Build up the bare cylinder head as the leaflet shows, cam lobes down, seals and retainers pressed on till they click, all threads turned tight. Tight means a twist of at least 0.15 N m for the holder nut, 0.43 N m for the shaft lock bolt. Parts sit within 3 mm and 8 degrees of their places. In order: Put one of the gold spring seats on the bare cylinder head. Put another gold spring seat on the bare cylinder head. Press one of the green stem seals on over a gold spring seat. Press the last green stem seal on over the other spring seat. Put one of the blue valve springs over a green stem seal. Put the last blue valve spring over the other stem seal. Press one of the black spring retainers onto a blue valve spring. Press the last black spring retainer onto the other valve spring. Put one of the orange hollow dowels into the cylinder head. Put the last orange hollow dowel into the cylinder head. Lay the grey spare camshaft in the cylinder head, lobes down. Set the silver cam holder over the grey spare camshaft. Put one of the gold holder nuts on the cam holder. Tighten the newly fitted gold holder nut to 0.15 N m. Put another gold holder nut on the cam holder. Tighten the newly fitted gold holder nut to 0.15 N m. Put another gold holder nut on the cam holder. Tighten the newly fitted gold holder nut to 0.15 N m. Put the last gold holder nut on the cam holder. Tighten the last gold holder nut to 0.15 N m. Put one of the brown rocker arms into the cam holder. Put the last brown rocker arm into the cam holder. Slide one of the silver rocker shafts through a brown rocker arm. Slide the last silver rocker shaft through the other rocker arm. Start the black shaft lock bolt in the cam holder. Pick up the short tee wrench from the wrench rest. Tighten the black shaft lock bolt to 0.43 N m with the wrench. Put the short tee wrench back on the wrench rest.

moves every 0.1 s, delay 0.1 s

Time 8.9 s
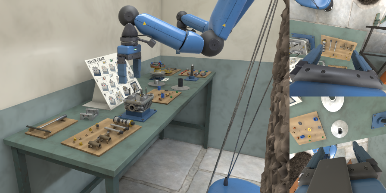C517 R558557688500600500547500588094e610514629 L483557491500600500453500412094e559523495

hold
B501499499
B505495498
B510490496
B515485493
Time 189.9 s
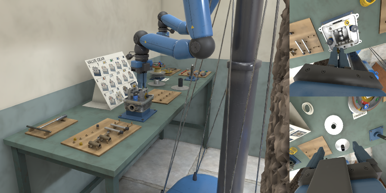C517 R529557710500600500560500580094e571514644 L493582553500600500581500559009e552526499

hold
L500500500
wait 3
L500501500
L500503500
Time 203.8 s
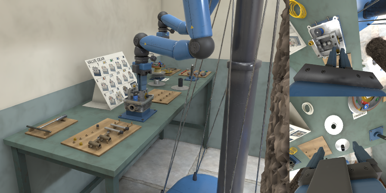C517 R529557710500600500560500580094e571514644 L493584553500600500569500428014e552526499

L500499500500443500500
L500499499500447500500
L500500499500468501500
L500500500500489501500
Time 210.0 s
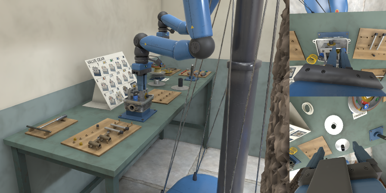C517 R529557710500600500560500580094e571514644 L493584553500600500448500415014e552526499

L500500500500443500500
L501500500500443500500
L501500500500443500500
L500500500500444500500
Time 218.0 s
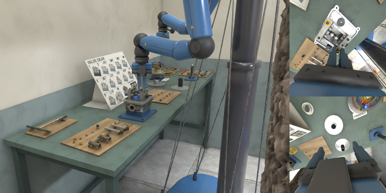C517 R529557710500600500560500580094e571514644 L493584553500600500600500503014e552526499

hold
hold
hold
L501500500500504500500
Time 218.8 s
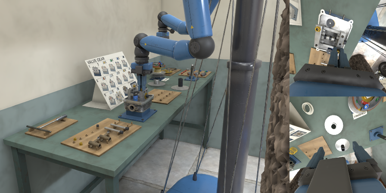C517 R529557710500600500560500580094e571514644 L493585553500600500590500457009e552526498

L500500500500557500500
L500500500500556500500
L500500500500556500500
L500500500500557500500
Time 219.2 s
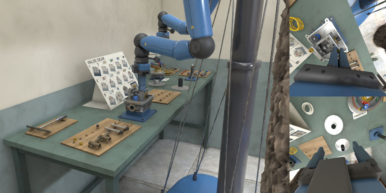C517 R529557710500600500560500580094e571514644 L493585553500600500526500403009e552526498

L500500500500557500500
L500500500500557500500
L500500500500557500500
L500500500500557500500
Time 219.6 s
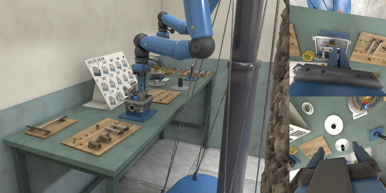C517 R529557710500600500560500580094e571514644 L493585553500600500442500419009e552526498

L500500500500557500500
L500500501500557500500
L500500501500556500500
L500500501500557500500
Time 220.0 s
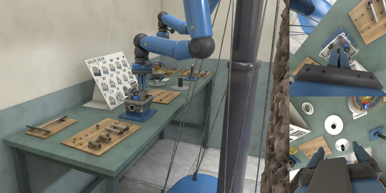C517 R529557710500600500560500580094e571514644 L493585553500600500400500492009e552526499

L501500501500557500500
L501500501500557500500
L501500501500557500500
L501500500500557500500
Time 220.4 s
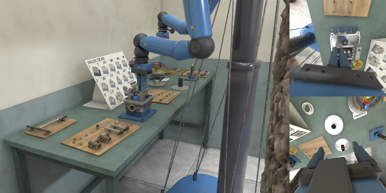C517 R529557709500600500560500580094e571514644 L493585553500600500430500571009e552526499

L501500500500557500500
L501500500500557500500
L501500500500556500500
L501500500500553500500
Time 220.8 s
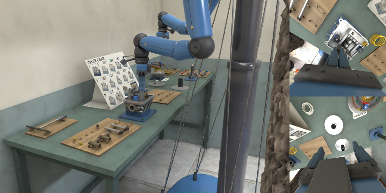C517 R529557710500600500560500580094e571514644 L493585553500600500509500600009e552526499

L501500500500533500500
L501500500500511500500
hold
hold
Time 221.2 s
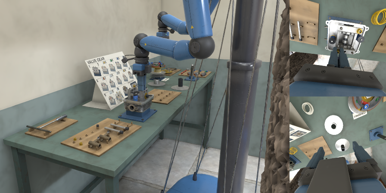C517 R529557710500600500560500580094e571514644 L493585553500600500548500588009e552526499

L501500500500500500510
L501500500500500500505
hold
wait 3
L500499500500487500500
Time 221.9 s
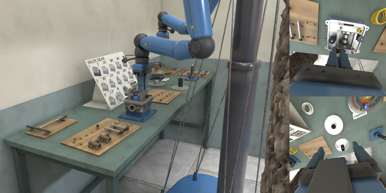C517 R529557710500600500560500580094e571514644 L494585553500600500548500588014e552526498

L500499500500464500500
L500500500500448500500
L500500500500444500500
L500500500500443500500
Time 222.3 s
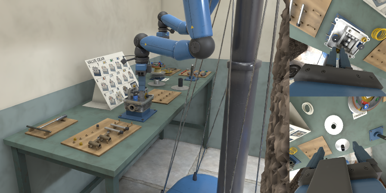C517 R529557710500600500560500580094e571514644 L494585553500600500502500600014e552526498

L500500500500443500500
L500500500500443500500
L500499500500443500500
L500499500500443500500
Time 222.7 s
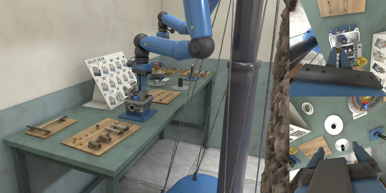C517 R529557710500600500560500580094e571514644 L494585553500600500425500566014e552526499

L500500500500443500500
L500500500500444500500
L500500500500444500500
L500500500500443500500
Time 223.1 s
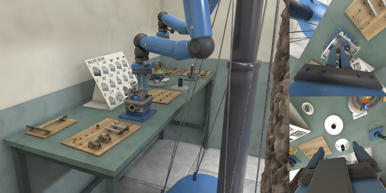C517 R529557710500600500560500580094e571514644 L493585553500600500401500485014e552526499

L500500499500443500500
L500500499500443500500
L500499500500443500500
L500499500500443500500
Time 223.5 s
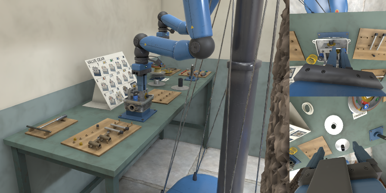C517 R529557710500600500560500580094e571514644 L493585553500600500448500415014e552526499

L500500500500444500500
L500500500500443500500
L500500500500443500500
L500500500500443500500
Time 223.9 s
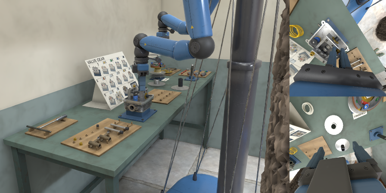C517 R529557710500600500560500580094e571514644 L493585553500600500532500405014e552526499

L501500500500443500500
L501500500500443500500
L500499500500444500500
L500499500500457500500
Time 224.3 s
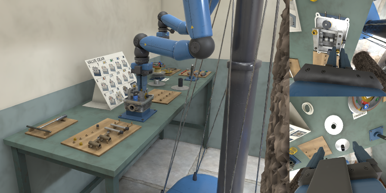C517 R529557710500600500560500580094e571514644 L494585553500600500593500464014e552526499

L500500500500479501500
hold
hold
hold
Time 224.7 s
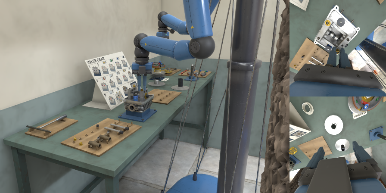C517 R529557710500600500560500580094e571514644 L493585553500600500600500503014e552526498

L500500500500500500486
hold
hold
hold
hold
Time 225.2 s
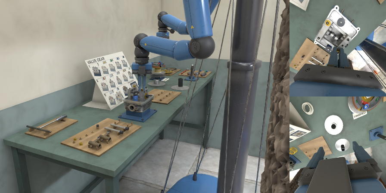C517 R529557710500600500560500580094e571514644 L493585553500600500600500503009e552526498

hold
L501499500500513499500
L501499500500537500500
L500499500500552500500
L500499500500556500500
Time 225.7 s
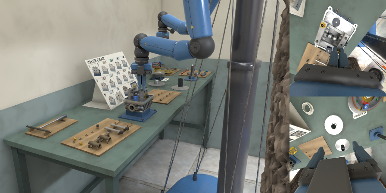C517 R529557710500600500560500580094e571514644 L493585553500600500594500467009e552526498

L500499500500556500500
L500499500500557500500
L500499500500557500500
L500499500500557500500
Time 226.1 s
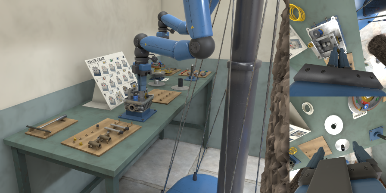C517 R529557710500600500560500580094e571514644 L494585553500600500546500411009e552526499

L500499500500557500500
L500499500500557500500
L500499500500556500500
L500499500500556500500
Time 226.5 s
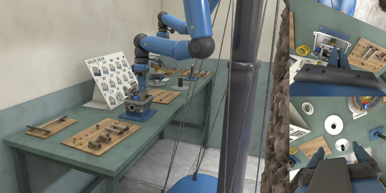C517 R529557710500600500560500580094e571514644 L494585553500600500461500408009e552526499

L500499500500557500500
L500499501500557500500
L500499501500557500500
L500499501500557500500
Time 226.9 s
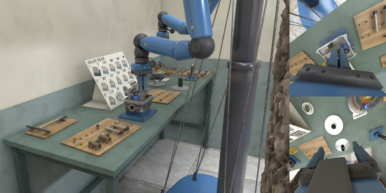C517 R529557710500600500560500580094e571514644 L493585553500600500404500470009e552526499

L500499501500557500500
L501499501500557500500
L501499501500557500500
L501499501501557500500
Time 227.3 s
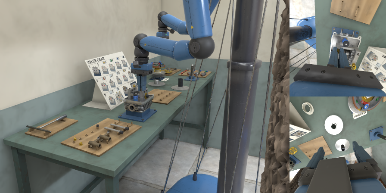C517 R529557710500600500560500580094e571514644 L493585553500600500416500554009e552526499

L501499501501556500500
L501499500500557500500
L501499500500557500500
L501499500500557500500
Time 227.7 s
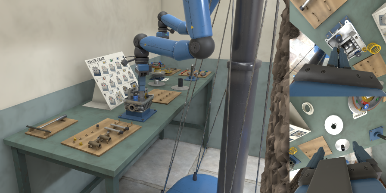C517 R529557710500600500560500580094e571514644 L493585553500600500487500599009e552526499

L501499500500544500500
L501499500500522500500
hold
hold
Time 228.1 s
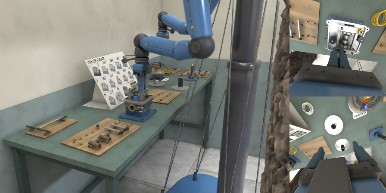C517 R529557710500600500560500580094e571514644 L493585553500600500546500589009e552526498

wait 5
L501498500500501500510
hold
hold
hold
hold
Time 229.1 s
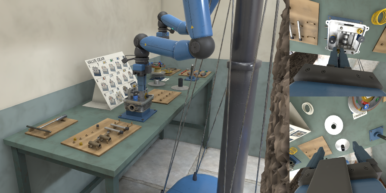C517 R529557710500600500560500580094e571514644 L493585553500600500547500588012e552526498

L500500500
L499496499500499500500
L498487498500497500500
L494486494500491500500
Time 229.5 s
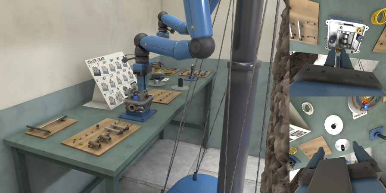C517 R529557710500600500560500580094e571514644 L494584553500600500547500588019e552526498

L488492488500483500500
L481497482500474500500
L474499476500465500500
L467502472500459500500
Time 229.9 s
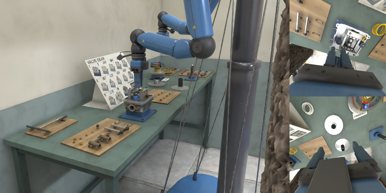C517 R529557710500600500560500580094e571514644 L488580548500600500523500597019e553526502

L461505471500457500500
L458508471499457500500
L455511471499457500500
L456512471499457500500
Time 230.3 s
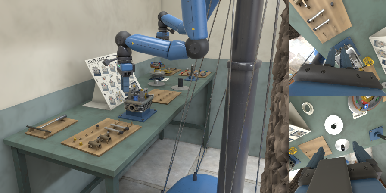C517 R529557710500600500560500580094e571514644 L472582536500600501460500592019e548528511

L461513471499456500500
L468513470499456501500
L474513469499456501500
L478513468500456501500
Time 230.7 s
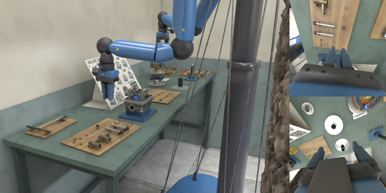C517 R529557710500600500560500580094e571514644 L455588523501600500412500547019e534529515

L479513468500457500500
L478513469499457500500
L476513469499457500500
L474514469500457500500
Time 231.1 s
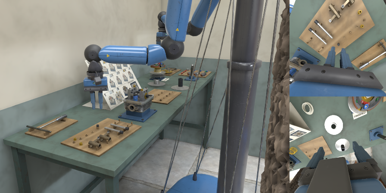C517 R529557710500600500560500580094e571514644 L445594509500600500402500481019e524529515

L472515469500456500500
L471516470499458500500
L472515472499461500500
L476515477499466501500
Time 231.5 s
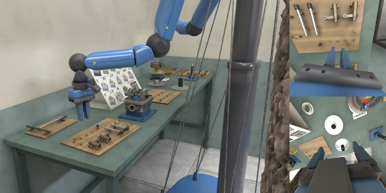C517 R529557710500600500560500580094e571514644 L432601495501600501434501425019e509526510

L483518484499475501500
L490521490500485500500
L495521496500493500500
L499516499
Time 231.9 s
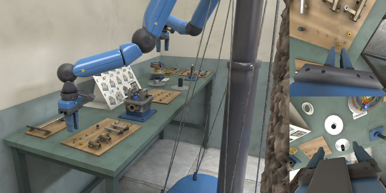C517 R529557710500600500560500580094e571514644 L424609487501600500469501405019e496520506

L500508500
L500502500
L500500500
hold
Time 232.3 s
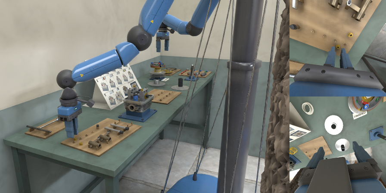C517 R529557710500600500560500580094e571514644 L423614487500600500471500404019e492519505

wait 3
L500503500500498500500
L500507500500497500500
L500507500
L500505500
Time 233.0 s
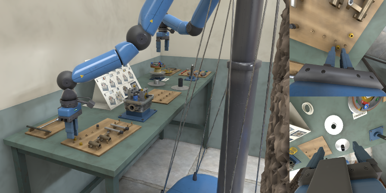C517 R529557710500600500560500580094e571514644 L424616487500600500473500404019e491518504

L501503500
hold
L500500500
hold
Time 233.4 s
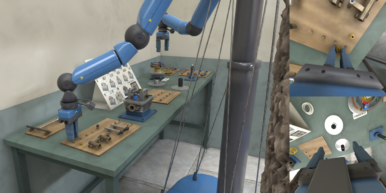C517 R529557710500600500560500580094e571514644 L424617487500600500473500404019e490517504

hold
hold
hold
L500500500
hold
hold
L500500500500500500480
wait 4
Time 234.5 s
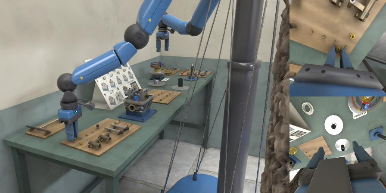C517 R529557710500600500560500580094e571514644 L423617487500600500473500404019e490517504

hold
L500498500
L500487500
L501475500500499500500
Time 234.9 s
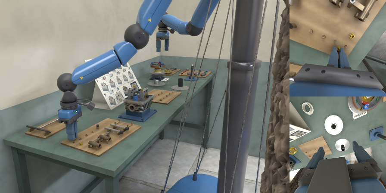C517 R529557710500600500560500580094e571514644 L423617487500600500473500404009e490517504

L504471504500496500500
L508471509500491500500
L514475517500482500500
L520480526500474500500
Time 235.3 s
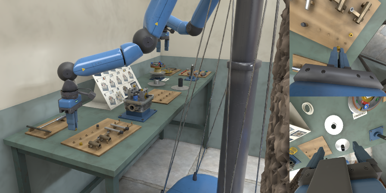C517 R529557710500600500560500580094e571514644 L425605489500600500480500402009e499522507

L526482534501466500500
L531481540501459499500
L533481543500457499500
L534481543500457500500
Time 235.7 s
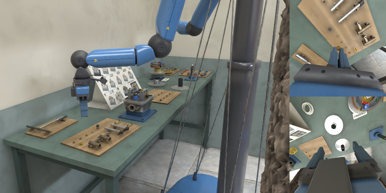C517 R529557710500600500560500580094e571514644 L436596503500600500529500404009e515527513

L534482542501456500500
L533483542501456499500
L532483543501456499500
L533483542501457500500
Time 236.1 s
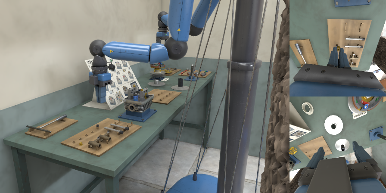C517 R529557710500600500560500580094e571514644 L450588522500600500582500442009e530529516

L533484541501457500500
L532486541501458499500
L531489540501459499500
L530492539500460500500
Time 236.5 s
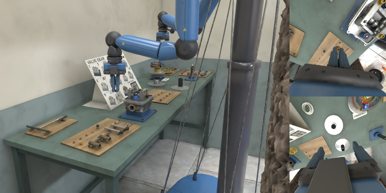C517 R529557710500600500560500580094e571514644 L465581540500600500600500503009e540529513

L527496536500464500500
L523500531501468499500
L517504522501477499500
L510509512501487500500
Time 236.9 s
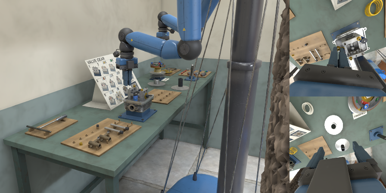C517 R529557710500600500560500580094e571514644 L477579555500600500583500555009e542529510

L505508506501494500500
L502504502
L500501501500499500500
hold
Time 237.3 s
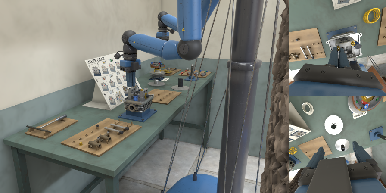C517 R529557710500600500560500580094e571514644 L480582559500600500576500565009e542529509

hold
hold
hold
L501502500
L501504499
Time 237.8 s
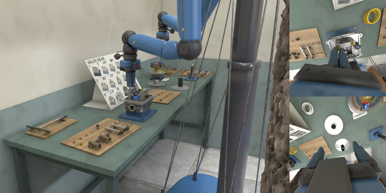C517 R529557710500600500560500580094e571514644 L479582559500600500576500566009e542529509

L501504499
L500504500500504500500
L499502499500523500500
L497502498500544500500
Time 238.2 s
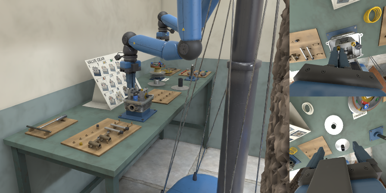C517 R529557710500600500560500580094e571514644 L479583559500600500580500560009e542529509

L496502498500553500500
L496502499499555500500
L496502500499555500500
L496502501500555500500
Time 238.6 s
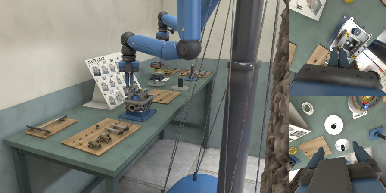C517 R529557710500600500560500580094e571514644 L478583558500600500599500485009e541529510

L497502502500555500500
L497502503500555500500
L498502503500555500500
L499502504500555500500
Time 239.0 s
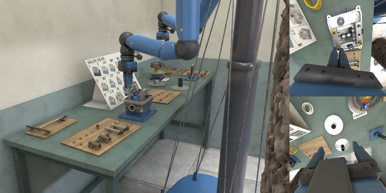C517 R529557710500600500560500580094e571514644 L476583559500600500555500416009e540529511

L500502504500555500500
L500502504500555500500
L501502504500555500500
L502501504500555500500
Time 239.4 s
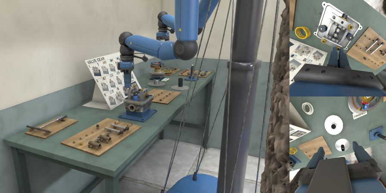C517 R529557710500600500560500580094e571514644 L476583561500600500475500403009e539529512

L503501503500555500500
L504501503500555500500
L504501502500555500500
L505501501500555500500
